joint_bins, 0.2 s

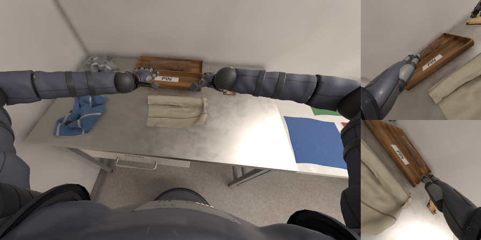R joints 83 32 -99 102 40 -65 67, 591 -80 978, 10 -10 -99, 96 27 7, 30, tips 55 103 75, 27 144 96, 4 153 102, -18 145 97, -39 121 88. L joints 85 52 -107 108 24 -51 84, 607 209 978, 26 -2 -97, -96 6 -26, 28, tips 56 -104 74, 27 -143 97, 4 -150 107, -17 -144 98, -40 -123 85. Torso joints 768. Base. Head 6 57. Camera 120 7 1465, 54 5 -84, 10 -100 0

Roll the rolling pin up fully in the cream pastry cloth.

116 120 129 122 95 129 152 79 128 128 128 128 128 128 128 128 128 128 128 128 128 128 128 116 122 132 124 103 124 144 74 128 128 128 128 128 128 128 128 128 128 128 128 128 128 128 128 128 128 128 128 128
